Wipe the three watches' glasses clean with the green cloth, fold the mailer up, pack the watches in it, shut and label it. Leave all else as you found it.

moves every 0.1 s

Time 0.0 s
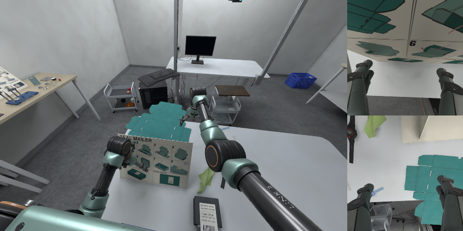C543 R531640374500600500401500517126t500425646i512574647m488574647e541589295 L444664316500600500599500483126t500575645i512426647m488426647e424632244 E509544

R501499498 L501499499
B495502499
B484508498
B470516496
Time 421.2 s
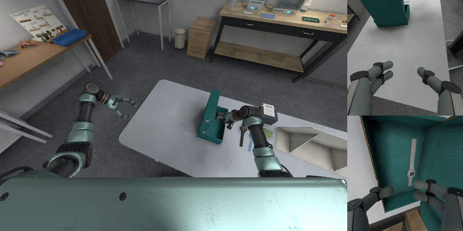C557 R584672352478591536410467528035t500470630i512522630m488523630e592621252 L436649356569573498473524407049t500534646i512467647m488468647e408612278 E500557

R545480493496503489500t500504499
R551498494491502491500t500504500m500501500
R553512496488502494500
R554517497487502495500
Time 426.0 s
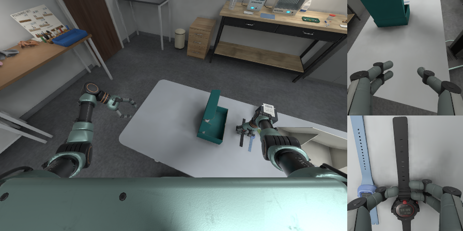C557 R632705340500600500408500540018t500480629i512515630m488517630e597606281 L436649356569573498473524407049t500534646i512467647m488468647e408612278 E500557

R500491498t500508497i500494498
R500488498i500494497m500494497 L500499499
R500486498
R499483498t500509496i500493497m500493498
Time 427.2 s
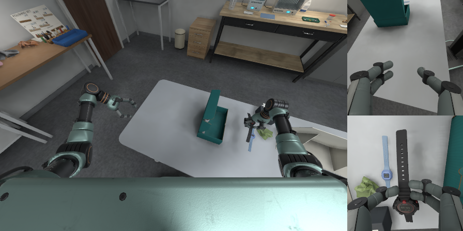C557 R632677339500600500409500540017t500481630i512514631m488516631e607608264 L436649356569573498473524407049t500534646i512467647m488468647e408612278 E500557

R499499499
hold
hold
hold
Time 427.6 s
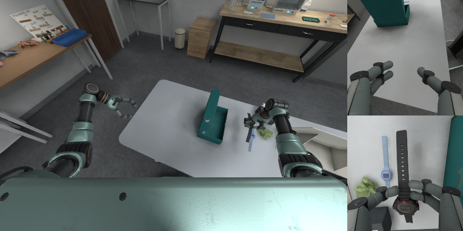C557 R632677339500600500409500540017t500481630i512514631m488516631e607608264 L436649356569573498472524407049t500534646i512467647m488468647e408612278 E500557

R500499499
hold
L499499498
L499499498
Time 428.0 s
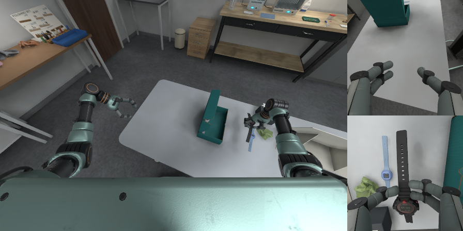C557 R632677339500600500409500540017t500481630i512514631m488516631e607608264 L436649356569573498473524407049t500534646i512467647m488468647e408612278 E500557

hold
Rt500509494
hold
R490491501502500500500
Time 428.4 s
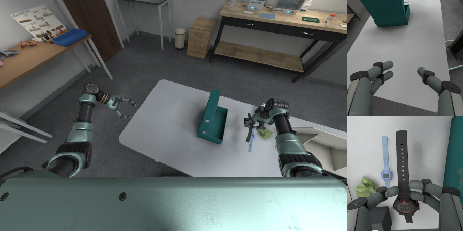C557 R632676339500600500409500540017t500481630i512514631m488516631e607608264 L436649356569573498473524407049t500534646i512467647m488468647e408612278 E500557

R474478505505500500500
R460469507508499500500
R454466508510499500500
R451473509510499500500
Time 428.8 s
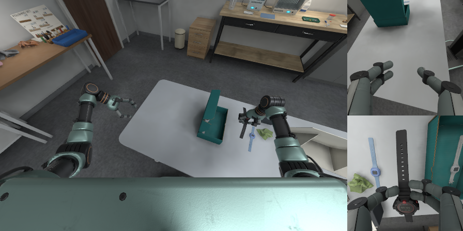C557 R616665343501599512408496539017t500481630i512514631m488516631e607611258 L436649356569573498472524407049t500534646i512467647m488468647e408612278 E500557

R447483511511499500500
R445496511511499500500
R445507511511499500500
R452516511509499501500
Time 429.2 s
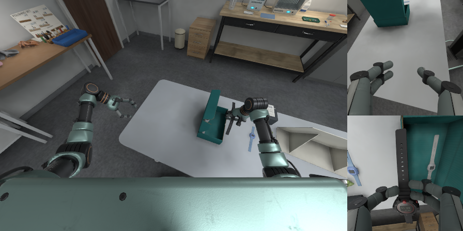C557 R594665349501597526408491537017t500481630i512514631m488516631e596619255 L436649356569573498472524407049t500534646i512467647m488468647e408612278 E500557

R459523511506499503500
R472527511501499504500
R480531511498499506500
R486531511497499506500
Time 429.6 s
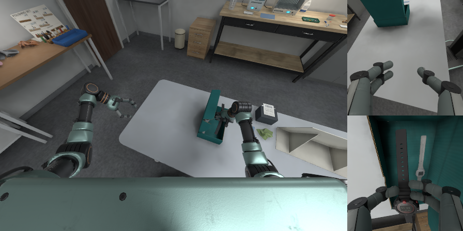C557 R583677354494596527408485536017t500481630i512514631m488516631e583624258 L436649356569573498473524407049t500534646i512467647m488468647e408612278 E500557

R487531509497499506500
R488529507 L500499499
R489527505
R490526503
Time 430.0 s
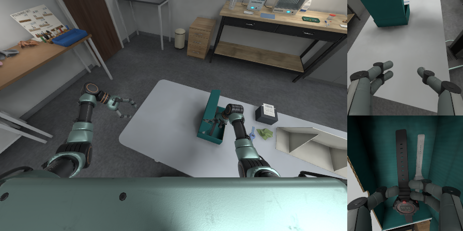C557 R578689357490596525408482536017t500481630i512514631m488516631e578623263 L436649356569573498473524407049t500534646i512467647m488468647e408612278 E500557

R490525502
R492523500
R495519499
R497516498
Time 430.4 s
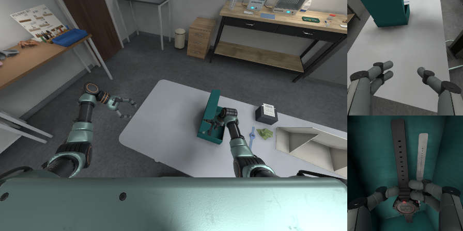C557 R575698357490596525408482536017t500481630i512514631m488516631e574623265 L436649356569573498473524407049t500534646i512467647m488468647e408612278 E500557

R497515497
R498512497
hold
hold
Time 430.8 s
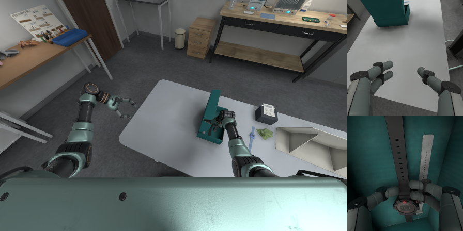C557 R575702357490596525408482536017t500481630i512514631m488516631e572623266 L436649356569573498473524407049t500534646i512467647m488468647e408612278 E500557

hold
R500499499
hold
L501499499
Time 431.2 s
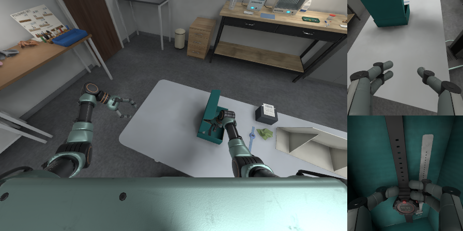C557 R574702357491596525408482536017t500481630i512514631m488516631e572623266 L436649356569573498473524407049t500534646i512467647m488468647e408612278 E500557

hold
R500499499500500501500
hold
hold
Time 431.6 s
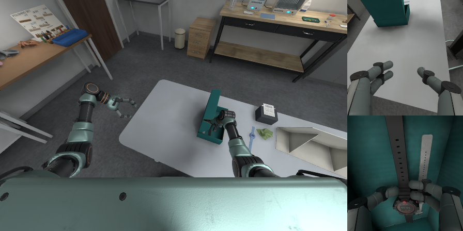C557 R574702357490596525409481536017t500481630i512514631m488516631e573623266 L436649356569573498473524407049t500534646i512467647m488468647e408612278 E500557

hold
Rt500507495i500495498m500496498
Rt500503498i500498499m500498499
Rt500499500i500501500m500501500
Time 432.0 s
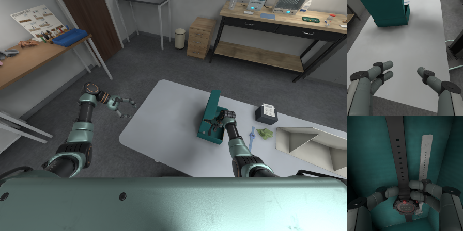C557 R574702357490596525409481536018t500480630i512514631m488517631e573623266 L436649356569573498473524407049t500534646i512467647m488468647e408612278 E500557

Rt500498500i500502500m500502500
Rt500496500i500504500m500503500
Rt500495500i500505500m500504500
Rt500497500i500506500
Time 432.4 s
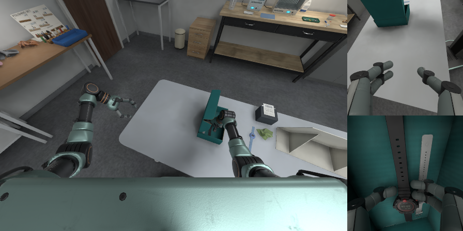C557 R574702357490596525408481536024t500477630i512518631m488520631e573623266 L436649356569573498473524407049t500534646i512467647m488468647e408612278 E500557

Rt500499500
Rt500501500
hold
hold
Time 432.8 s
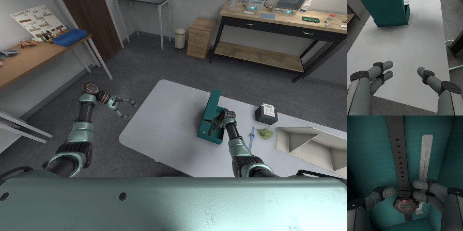C557 R574702357490596525408481536028t500477630i512522631m488522631e573623266 L436649356569573498473524407049t500534646i512467647m488468647e408612278 E500557

hold
hold
hold
R500498499
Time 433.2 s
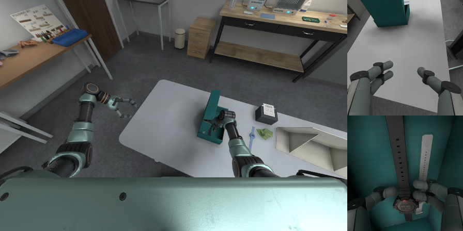C557 R574702357490596525408481536028t500477630i512522631m488522631e573623266 L436649356569573498473524407049t500534646i512467647m488468647e408612278 E500557

R501491497
R502482495
R503472492 L501498498
R505465490
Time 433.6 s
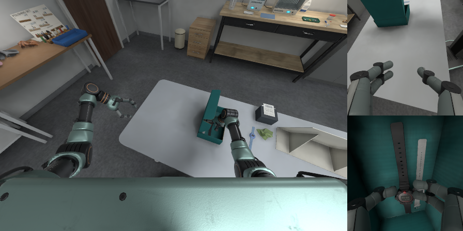C557 R575694355490596525408481536028t500477630i512522631m488522631e574624262 L436649356569573498473524407049t500534646i512467647m488468647e408612278 E500557

R508460490501500499500
R511457490501500498500 L500499499
R518455492502501495500
R527454493504501493500t500498500i500502500m500502500
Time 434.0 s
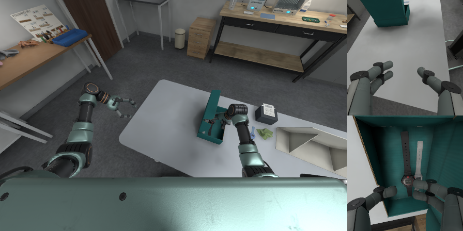C557 R581677352495596528408485536028t500477630i512522631m488522631e580625256 L436649356569573498473524407049t500534646i512467647m488468647e408612278 E500557

R537465491502502494500
R545478489499502495500
R551495487495503498500
R553507487493503500500
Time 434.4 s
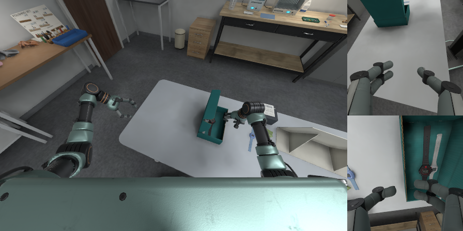C557 R600670347501597525408491539031t500475630i512524631m488524631e594620253 L436649356569573498473524407049t500534646i512467647m488468647e408612278 E500557

R552513487493503501500
R552513486493502500500
R553513485492502500500
R554512485492503500500
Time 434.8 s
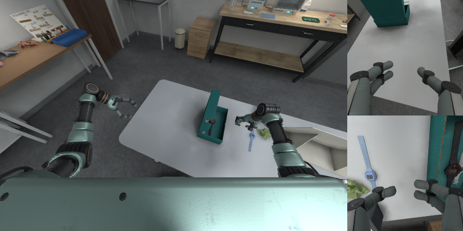C557 R621676341501599514410494543031t500475630i512524631m488524631e606613254 L436649356569573498473524407049t500534646i512467647m488468647e408612278 E500557

R554513486492503500500
R553513486492503500500
R553513486492503500500
R549511487493503500500
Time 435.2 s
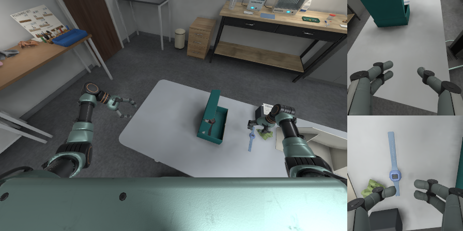C557 R640681336500600504412498547031t500475630i512524631m488524631e610607261 L436649356569573498473524407049t500534646i512467647m488468647e408612278 E500557

R530507491
R511502495498500500500
R500499498
hold
